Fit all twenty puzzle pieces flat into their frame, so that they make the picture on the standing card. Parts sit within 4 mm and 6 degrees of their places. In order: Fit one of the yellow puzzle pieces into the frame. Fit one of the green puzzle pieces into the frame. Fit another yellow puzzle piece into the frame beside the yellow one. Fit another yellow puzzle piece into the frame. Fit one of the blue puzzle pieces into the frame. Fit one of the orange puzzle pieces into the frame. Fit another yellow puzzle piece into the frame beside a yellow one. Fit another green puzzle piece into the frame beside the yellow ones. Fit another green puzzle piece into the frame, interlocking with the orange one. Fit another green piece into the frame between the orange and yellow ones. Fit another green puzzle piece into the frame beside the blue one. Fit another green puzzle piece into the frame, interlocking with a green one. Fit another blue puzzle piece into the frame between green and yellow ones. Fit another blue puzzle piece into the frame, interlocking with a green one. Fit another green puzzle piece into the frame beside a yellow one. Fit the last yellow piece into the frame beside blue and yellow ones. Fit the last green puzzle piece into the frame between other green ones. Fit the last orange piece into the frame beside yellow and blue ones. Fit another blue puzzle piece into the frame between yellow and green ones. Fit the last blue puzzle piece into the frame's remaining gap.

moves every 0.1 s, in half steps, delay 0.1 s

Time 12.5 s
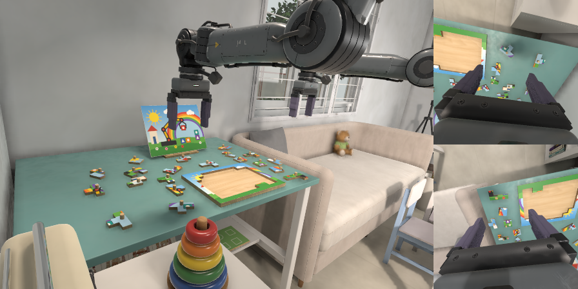C516 R585529490500600500420500439094e640482418 L483534420500600500420500439094e539480348

hold
B500499503
B501495510
B502489521
B504484532
B505480542
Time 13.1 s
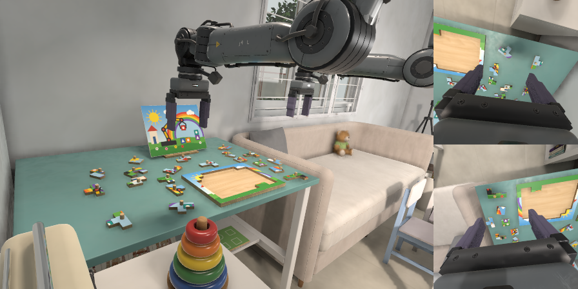C516 R582529491500600500423500436094e640482421 L483534416500600500423500436094e541480348

B506476550
B507472558
B508468565
B509465570
B510464574
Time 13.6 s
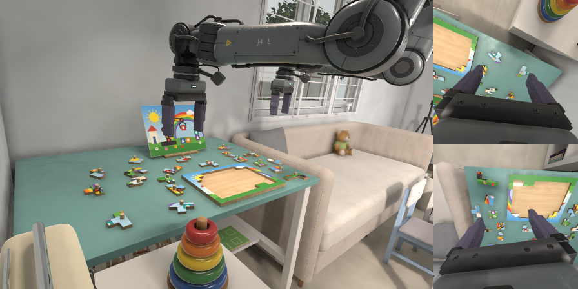C516 R563529495500600500439500421094e635482437 L482534401500600500439500421094e553480346

B511463577
B511462579
B510462579
B510463577
B510464574
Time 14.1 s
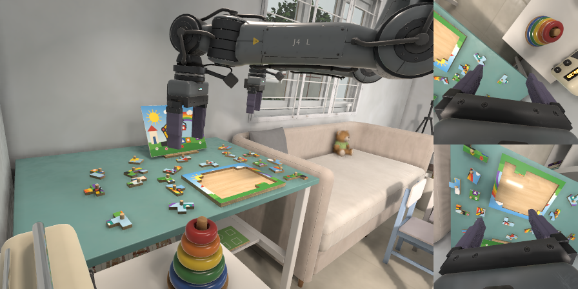C516 R537529493500600500465500406094e623482460 L487534380500600500465500406094e570480348

B509466569
B508470563
B507473557
B506476549
B505480540
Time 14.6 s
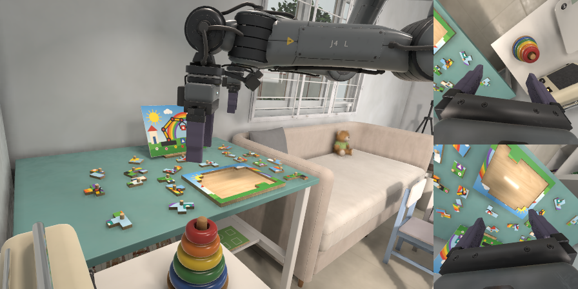C516 R516529486500600500489500401094e607482475 L495534364500600500489500401094e585480354

B504485530
B502491520
B501496510
hold
hold
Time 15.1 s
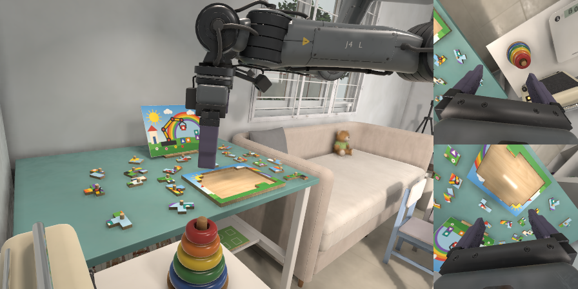C516 R509529482500600500497500400094e599482480 L499534359500600500497500400094e590480357

hold
hold
R501504506500500500460 L505500503500500500460
R502506517500498500460 L511502507500500500460
R507512532500498500460 L524504512500500500460
R510518545500498500500 L533504518
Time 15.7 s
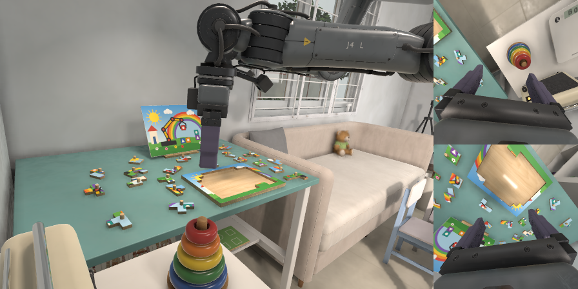C516 R509530484500600500497500400094e600482480 L500534360500600500497500400094e591480357

R512526562500496500500 L546508523
R515528575500494500460 L555508529500500500460
R517530586500494500460 L566508534500500500462
R519530593502494500473 L573508538
R518526599502494500500 L577510539
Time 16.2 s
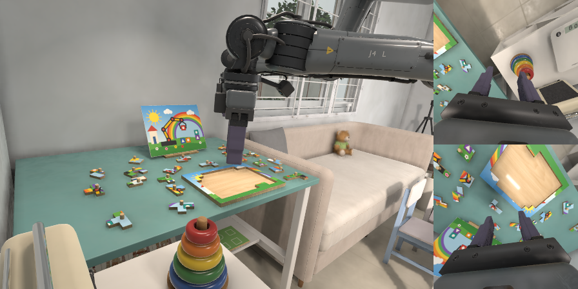C516 R513537502500600499502499400054e601482483 L514536367500600500497500400054e604483357

R518524601500494500500 L577508539
R518520601500494500500 L577506541
R520518599502494500500 L579506541
R521514602502494500500 L579506541
R518510599500494500500 L575504538
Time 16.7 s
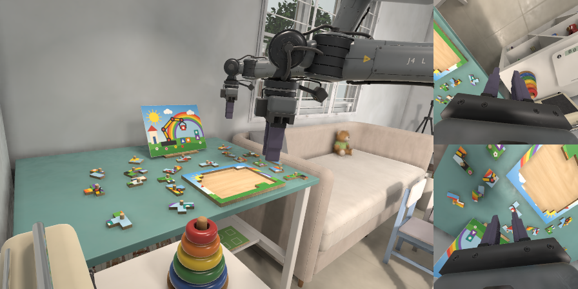C516 R518543529500600500508500400028e599481490 L535538378500600500497500400028e622483353

R515506592500494500500 L563502531
R515504577 L547500525
R512502556502498500500 L533500518
R506500536502498500500 L520500511
R502500519500498500500 L511502505
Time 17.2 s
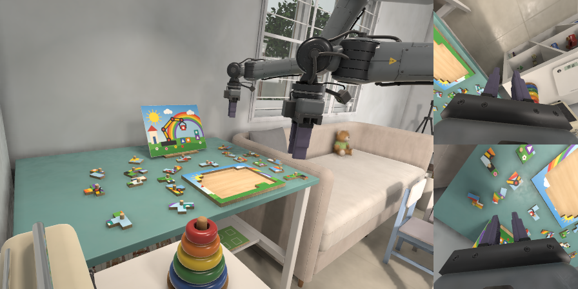C516 R522545552500600500512500401028e595478500 L551538386500600500497500400028e632481346

R502500509
L502500500
hold
hold
hold
R500504500 L500502500
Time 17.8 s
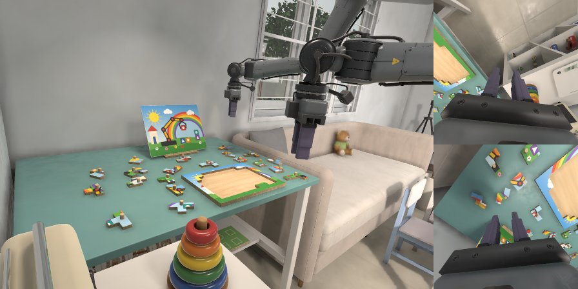C516 R523545555500600500513500401028e594477502 L552538387500600500497500400028e633481345

R500512500e500512500 L500510500e501510502
R500522500e500524498 L500522500e501524502
R500534500e500536498 L500534500e500536500
R500544500e502540500 L500544500e500540500
R500552500e501540504 L500552500e500542502
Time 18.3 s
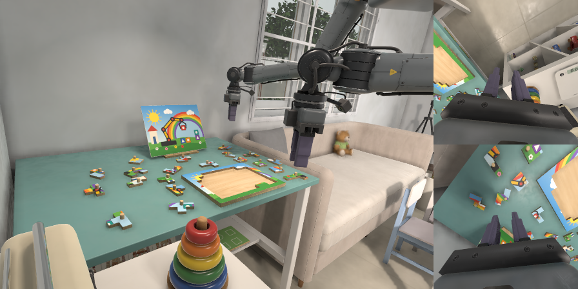C516 R523551555500600500513500401028e594482501 L552545387500600500497500400028e633485346

R500546500e501540502 L500546500e500540502
R500540500e500540500 L500540500e500540500
R498538500e500540498 L500538500e500540500
R500540500e500540500 L500542500e500540500
R500542500e502540500 L500542500e500540500
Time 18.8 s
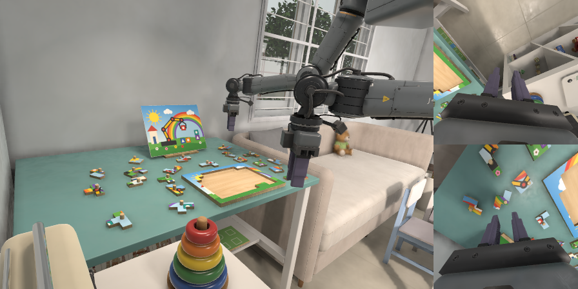C516 R523564555500600500513500401028e594493502 L552557387500600500497500400028e633496346

R500538500e502540500 L500538500e500540500
R500538500e502542500 L500538500e500540500
R500540500e500542498 L500540500e500542500
R502544500e500542500 L500542500e500542500
R500542500e500542500 L500540500e500542500
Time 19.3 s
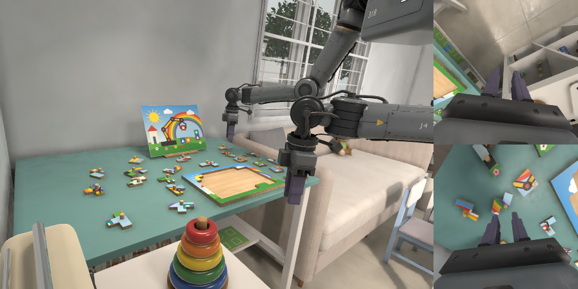C516 R523575555500600500513500401028e594504502 L552568387500600500497500400028e633508346

R500540502e500542500 L500540500e500542500
R500538500e500542498 L500540500e500542500
R500542500e502542500 L500542500e500542500
R500540500e502542500 L500540500e498542500
R500530500e501542496 L500530500e499542498
